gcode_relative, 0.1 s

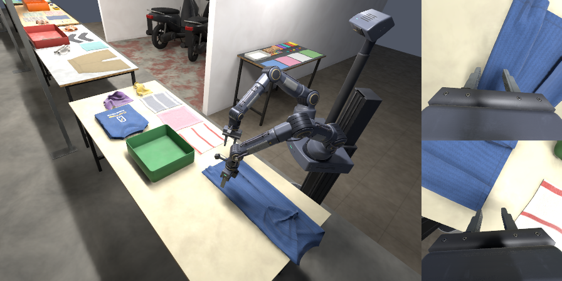R 562 43 94, 7 11 -99, 95 -30 3, 43. L 597 325 71, 14 1 -99, -52 -85 -8, 50. Base. Camera 744 1139 1045, -4 -76 -64, -100 -1 8

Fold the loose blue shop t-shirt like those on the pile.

T1 G91 G1 X-3.1 Y1.1 Z-1.8 A0.6 B-0.2 C-2.0 S42.9
T2 G91 G1 X5.2 Y-7.5 Z-0.2 A-0.2 B-0.7 C4.1 S49.7
